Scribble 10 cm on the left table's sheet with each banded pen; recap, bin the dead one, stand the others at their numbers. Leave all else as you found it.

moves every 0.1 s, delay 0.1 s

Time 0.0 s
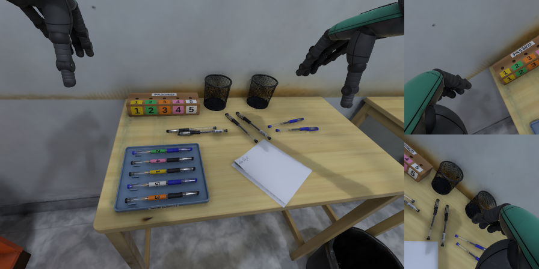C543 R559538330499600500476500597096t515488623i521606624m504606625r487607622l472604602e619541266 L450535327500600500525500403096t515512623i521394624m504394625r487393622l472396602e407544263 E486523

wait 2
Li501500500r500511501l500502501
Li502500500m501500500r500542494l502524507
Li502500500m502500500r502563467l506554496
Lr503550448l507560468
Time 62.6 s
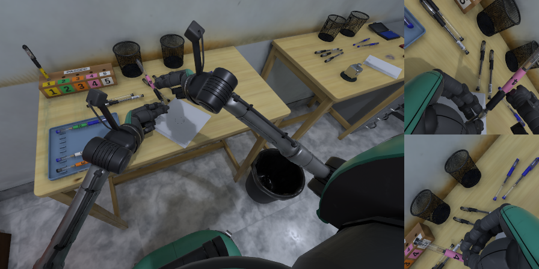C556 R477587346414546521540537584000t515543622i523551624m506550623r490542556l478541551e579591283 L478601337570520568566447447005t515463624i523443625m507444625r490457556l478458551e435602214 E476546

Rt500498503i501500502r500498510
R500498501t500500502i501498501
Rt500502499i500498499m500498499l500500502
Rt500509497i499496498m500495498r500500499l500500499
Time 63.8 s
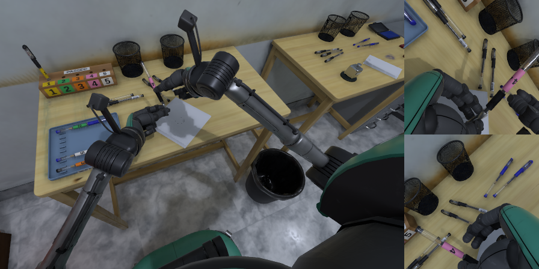C556 R480590344421560511541539583024t515527624i523567626m506566625r490540566l479539560e579588287 L479602337570520568566447447005t515463624i523443625m507444625r490457556l478458551e435602213 E476546

R493508500499499498500 Lt501483494i499509497m499509495
R492507501
R494505501
hold
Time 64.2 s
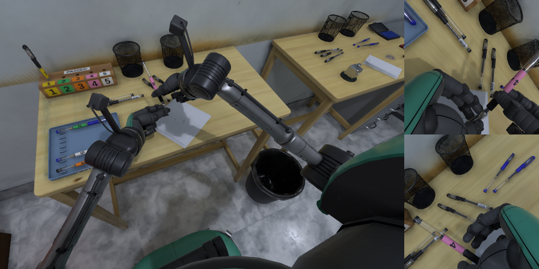C556 R478593344423563509541539583025t515527624i523567626m506566625r490540566l479539560e576588288 L479602337570520568566447447005t515463624i524443626m507444625r490457556l478458551e435602213 E476546

R499500499
hold
hold
R501500500501501501500t500502500i500498500m500499500
R503500500501501502500t500505500i500494500m500495500
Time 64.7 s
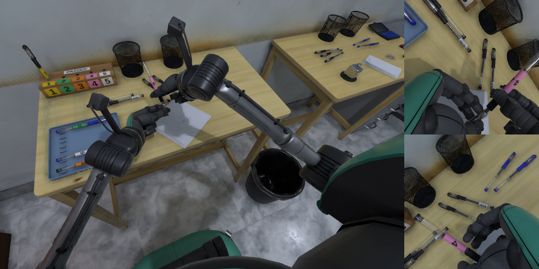C556 R477593343423563509541539583025t515527624i523567626m506566625r490540566l479539560e576589288 L479602337570520568566447447005t515463624i524443626m507444625r490457556l478458551e435602213 E476546

Rt500505500m500495500
R501499500500500501500t500505500i500494500m500495500
Rt500504500i500494500m500495500
Rt500504500i500494500m500495500
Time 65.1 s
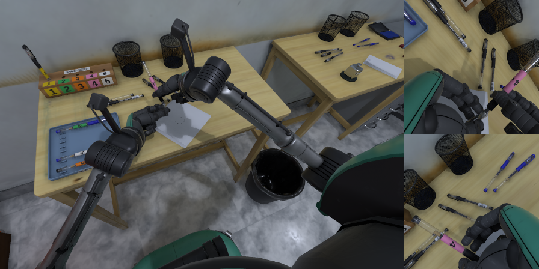C556 R478593344421561510541539583014t515532624i523561626m506561625r490540566l479539560e577589287 L479602337570520568566447447005t515463624i524443626m507444625r490457556l478458551e435602213 E476546

Rt500504500i500494500m500495500
Rt501500500i500498500m500494500
Rt501505499i500497499m500498499
Rt501513496i499494497m500496497r500500498l500500498
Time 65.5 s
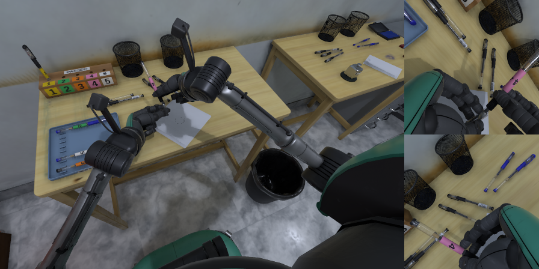C556 R478593344421561510541539583008t515533625i524556626m506557626r490540566l479539560e577589287 L479602337570520568566447447005t515463624i524443626m507444625r490457556l478458551e435602213 E476546

Rt502520492i498492496m499493495r500500497l501500497
Rt502520492i498491496r500500497
Rt502519493i498490496m499491496r500500497l501501497
Rr500500497
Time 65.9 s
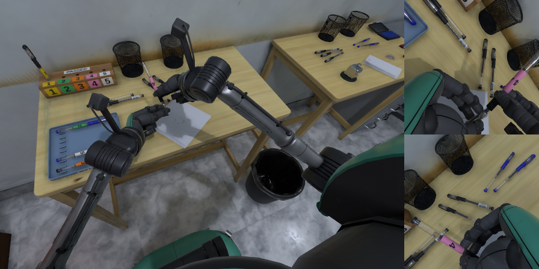C556 R478593344421561510541539583005t515536624i524556625m506556625r490540563l479539557e577589287 L479602337570520568566447447005t515463624i524443626m507444625r490457556l478458551e435602213 E476546

R499499500r500500497l500500498
R496494504r500500497l500500498
R493488509
R491484511501500501500r500501498l500501498
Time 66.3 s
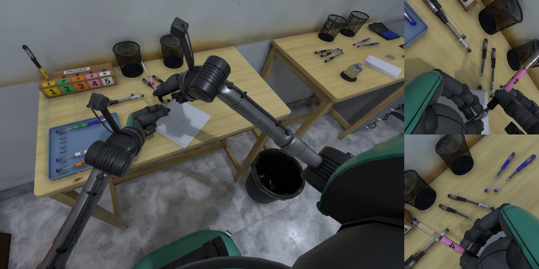C556 R477592344421561510541539583005t515536624i524555625m506556625r490540560l479540554e576589288 L479602337570520568566447447005t515463624i524443626m507444625r490457556l478458551e435602213 E476546

R493484510502500502500 L499500498
R501488500507498505500e511498496 L497499489499497502500
R510495489512496509500r500501498l500501498e532500480 L493497478498494504500
R516500481514496512500e543501467 L489494465497490507500
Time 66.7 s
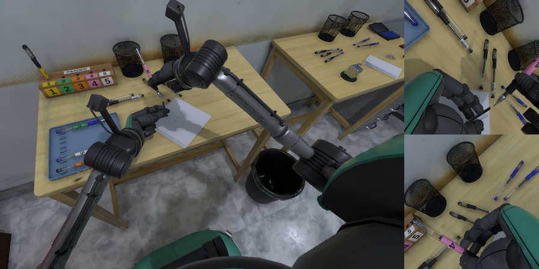C556 R475587347419558511539537585005t515536624i524555625m506556625r490541558l479541552e574588290 L478602335569522569568447448005t515463624i524443626m507444625r490457556l478458551e436603211 E476546

R517504479515495512500 L486494455496487509500
R517508479515495512500r499502499 L484494451495486510500
R517514479515495512500 L484495453495486509500e508498463
R518521479515495513500 L487496461496489508500
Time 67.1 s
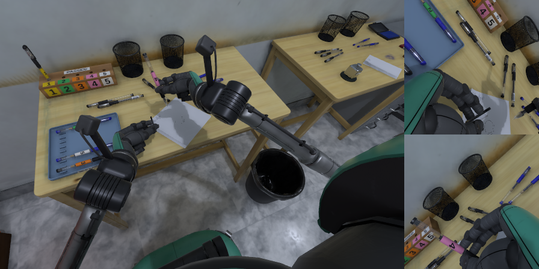C556 R481587340410541516527524593005t515536624i524555625m506556625r490542556l478542551e591588276 L472601319554533577581454463005t515463624i524444626m507444625r490457556l478458551e439604197 E476546

R519526478515495513500 L490497472497492506500
R519531478515495512500 L495498485499495503500
R518533480513496511500
R513532486509498507500
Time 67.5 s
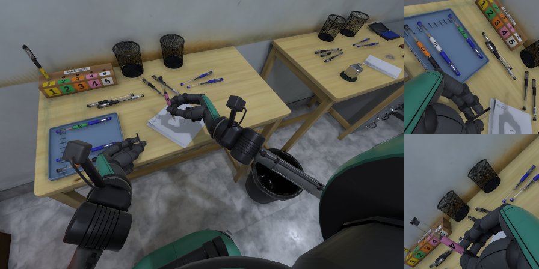C556 R488596332403521515517508598005t515536624i524555625m506556625r490543556l478542551e599588251 L468600306541540582588459475005t515463624i524444626m507444625r490457556l478458551e441602188 E476546

R507527493504499503500
R502516498
R500506499500500501500
hold
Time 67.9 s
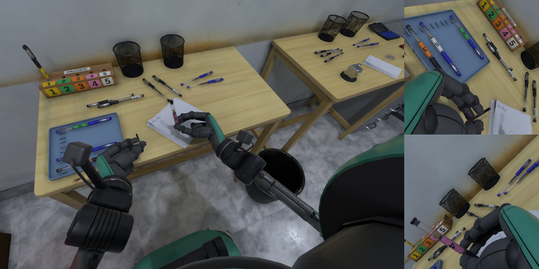C556 R492606327402513514514501599005t515536624i524555625m506556625r490543556l478542551e594591238 L468600306541540582588459476005t515463624i524444626m507444625r490457556l478458551e441602188 E476546

R500500500
hold
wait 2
R500499500
R500499501
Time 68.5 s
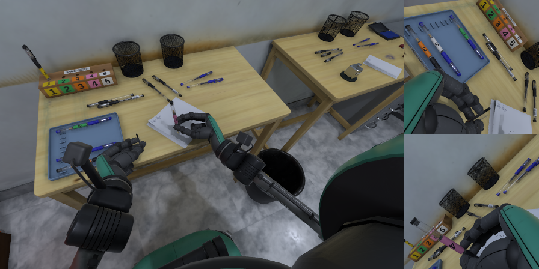C556 R491607327402513514514501599005t515536624i524555625m506556625r490543556l478542551e593591237 L468600306541540582588459476005t515463624i524444626m507444625r490457556l478458551e441602188 E476546

R500499501
Lm499508497
hold
hold
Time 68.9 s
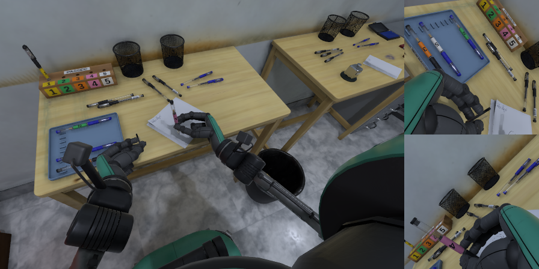C556 R491606328402513514514501599005t515536624i524555625m506556625r490543556l478542551e593591237 L468600306541540582588459476005t515463624i524444626m507444625r490457556l478458551e441602188 E476546

R498501502
R495504507
R494506512499500500500
R497504517
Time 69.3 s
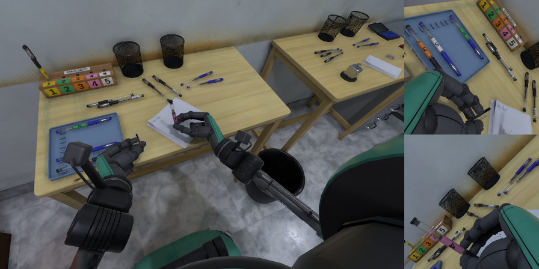C556 R490607329402513514514501599005t515536624i524555625m506556625r490543556l478542551e592592239 L468600306541540582588459476005t515463624i524444626m507443626r490457556l478458551e441602188 E476546

R504502517
R511501514
R516501508
R519501501
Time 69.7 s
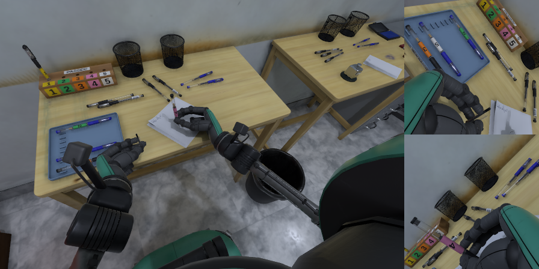C556 R491608335402513514514501599005t515536624i524555625m506556625r490543556l478542551e593592245 L468600306541540582588459476005t515463624i524444626m507443626r490457556l478458551e441602188 E476546

R517500493 Lt502483494m499509495
R512500487
R505501484
R497501483
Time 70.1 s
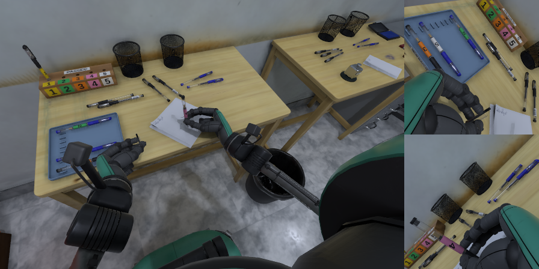C556 R498609334402513514514502599005t515536624i524555625m506556625r490543556l478542551e597589241 L468600306541540582588459476005t515463624i524444626m507444625r490457556l478458551e441602188 E476546

R491500485
R486500490
R484500498
R484500506
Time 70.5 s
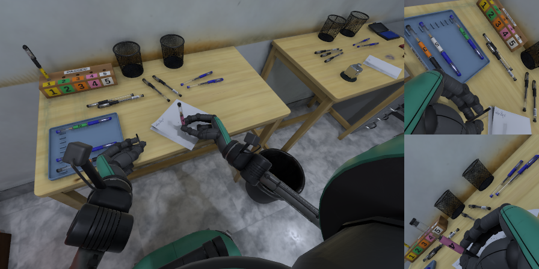C556 R495609328402513514514502599005t515536624i524555625m506556625r490543556l478542551e595590236 L468600306541540582588459476005t515463624i524444626m507444625r490457556l478458551e441602188 E476546

R488500511
R494500515
R501500515
R508500514
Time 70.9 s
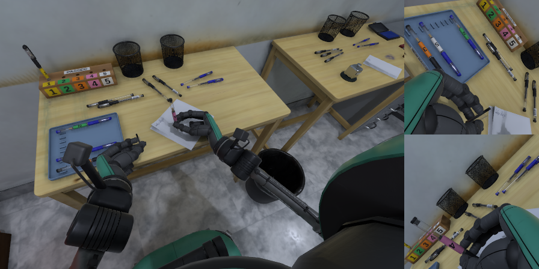C556 R490609332402513514514502599005t515536624i524555625m506556625r490543556l478542551e592593241 L468600306541540582588459476005t515463624i524444626m507444625r490457556l478458551e441602188 E476546

R513500509
R515500503
R514500496
R512500490
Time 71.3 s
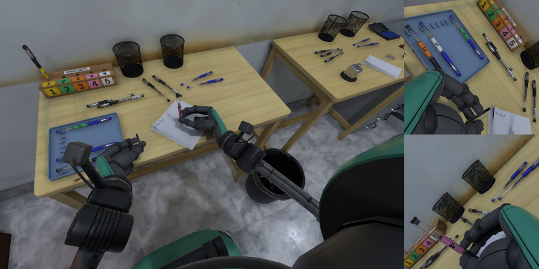C556 R495609335402513514514502599005t515536624i524555625m506556625r490543556l478542551e595591244 L468600306541540582588459476005t515463624i524444626m507444625r490457556l478458551e441602188 E476546

R506500486t501518493i497490496m500491495
R500500485
R493500487
R489500491
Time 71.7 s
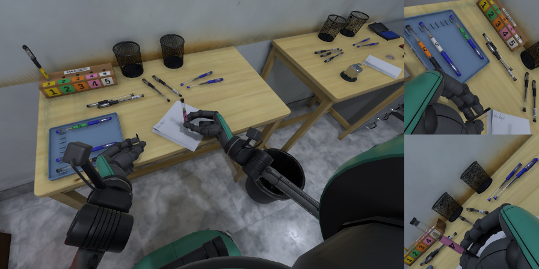C556 R498609331402513514514502599005t515536624i523555625m506556625r490543556l478542551e596589239 L468600306541540582588459476005t515463624i524444626m507444625r490457556l478458551e441602188 E476546

R487500497
R487500503
R489500507
R494500511
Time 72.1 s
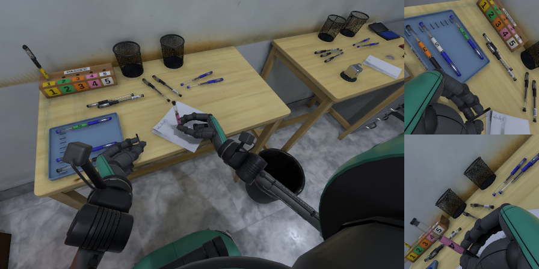C556 R493609329402513514514502599005t515536624i523555625m506556625r490543556l478542551e593591238 L468600306541540582588459476005t515463624i524444626m507444625r490457556l478458551e441602188 E476546

R499498513
R505495512
R508492509
R509488504
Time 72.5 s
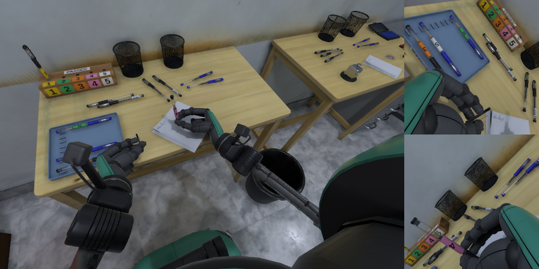C556 R492608334402513514514502599005t515536624i523555625m506556625r490543556l478542551e593592243 L468600306541540582588459476005t515463624i524444626m507444625r490457556l478458551e441602188 E476546

R506489501
R503493500
hold
hold
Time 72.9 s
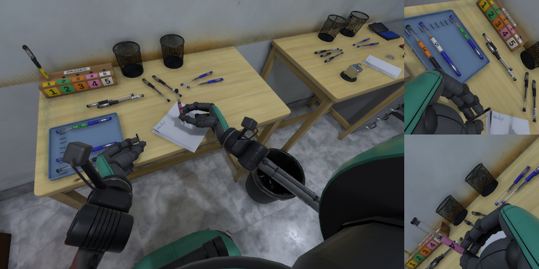C556 R494604335402513514514502599005t515536624i523555625m506556625r490543556l478542551e596590245 L468600306541540582588459476005t515463624i524444626m507444625r490457556l478458551e441602188 E476546

hold
R495491503497502498500 L503501510501503498500
R489481506492504495500 L507502522502506496500
R485473509489505493500 L511503536503510493500
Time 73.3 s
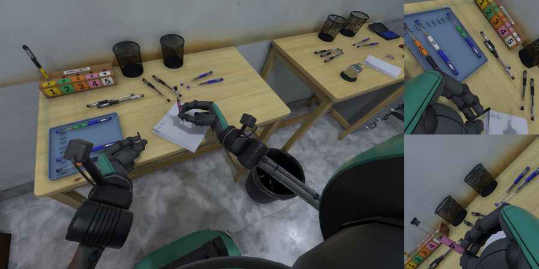C556 R493602336402515515516504599005t515536624i523555625m506556625r490543556l478542551e597590246 L468600309544539581587458473005t515463624i524444626m507444625r490457556l478458551e441603189 E476546

R483471511487506493500 L514504545504513491500e490503537
R481471512486507492500 L515504549504514490500e487501542
R480474512486507492500 L514503547504514490500e488498541
R479480513486507491500 L512502539504511492500e490496534
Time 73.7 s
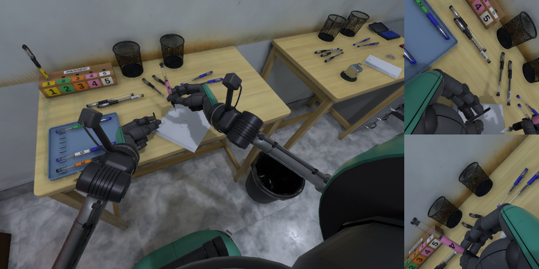C556 R486591340406529520527520594005t515536624i523555625m506556625r490543556l478542551e596589261 L475601327562528574575450457005t515463624i524444626m507444625r490457556l478458551e438604203 E476546

R478485514486506492500 L509502528503508494500e492496525
R480490513487505493500 L505501515501505497500e496498514
R483494511490504494500 Le498499505
R490496506494503496500 L500500500
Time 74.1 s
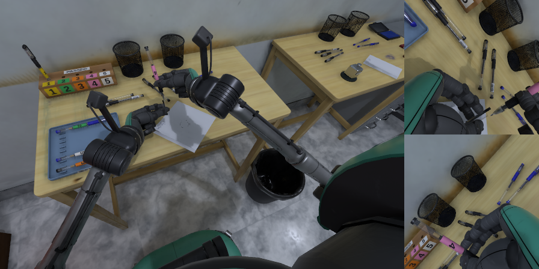C556 R478586346412542521537534587005t515536624i523555625m506556625r490543556l478542551e582592278 L478601337570521568566447448005t515463624i524444626m507444625r490457556l478458551e435602214 E476546

hold
Lt503483494i498509496m499508496
hold
R500500500
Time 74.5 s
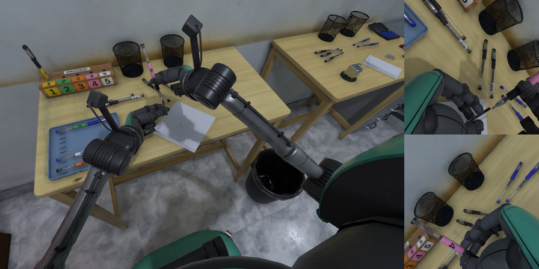C556 R476585347414545522540536585005t515536624i523555625m506556625r490543556l478542551e577592282 L478602337571521568566447448005t516464624i524444625m506444625r490457556l478458551e435602214 E476546

hold
hold
Rt500519493i499491497m499492496
hold
R500500499
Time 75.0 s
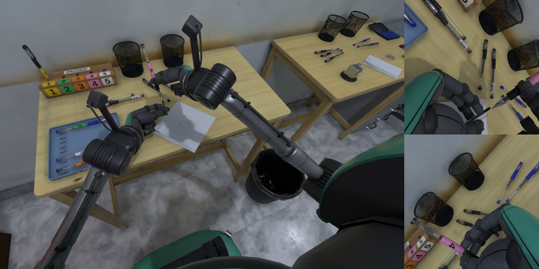C556 R476586347414545522540535585005t515536624i523555625m506556625r490543556l478542551e577592282 L478602337571521568566447448005t516464624i524444625m506444625r490457556l478458551e435602214 E476546

hold
hold
hold
R500501501497501501500
R501503501494503501500 L500499500
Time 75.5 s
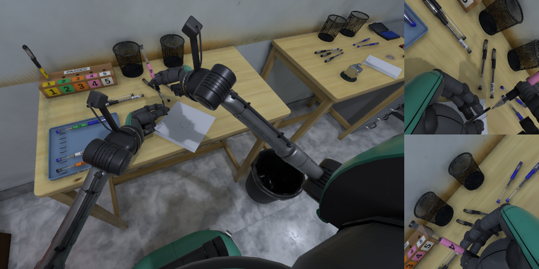C556 R476586347414545522540535585005t514536624i524555625m506556625r490543556l478542551e577592282 L478602337570521568566447448005t516464624i524444625m506444625r490457556l478458551e435602214 E476546

R501505499 L499497501
R502506496498501501500 L498494503
R503508494 L498492504
R504508494t502519494i498491497m500491496 L498492504
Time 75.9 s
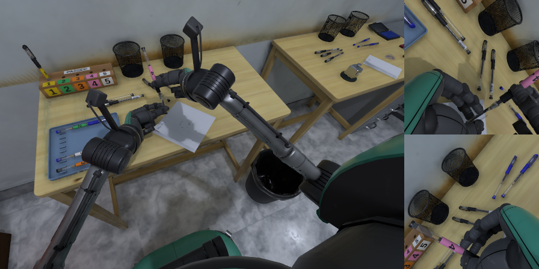C556 R477588346414545521541541581005t514536624i524555625m506556625r490543556l478542551e576593281 L478601337571521568566446448005t516464624i524444625m506444625r490457556l478458551e435602215 E476546

R503508495 L498494504t501483494m499507497
R502507497 L498495503
R502504498
R501502499
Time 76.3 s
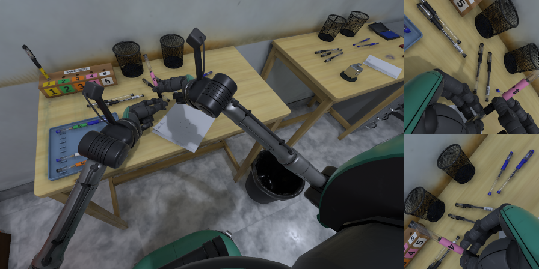C556 R478591344413545521541541581005t515536625i524555626m507556625r490543556l478542551e578594278 L477598339570521568566446448005t515463624i524444625m506444625r490457556l478458551e435602217 E476546

hold
hold
Lt502488496i498507497m500505497
Lt501496499i499503499m500502499
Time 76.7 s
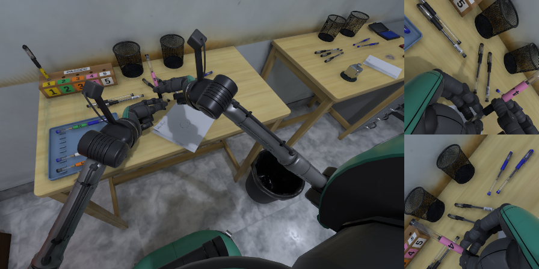C556 R478591344413545522541541581005t515536625i524555626m507556625r490543556l478542551e579594277 L477598339570521568566446448005t515463624i524443625m506444625r490457556l478458551e435602217 E476546

Lt500501500i500499500m500499500
Lt500501500m500499500
R500501499 Lt500501500i500498500m500498500
Lt500502500i500498500m500497500
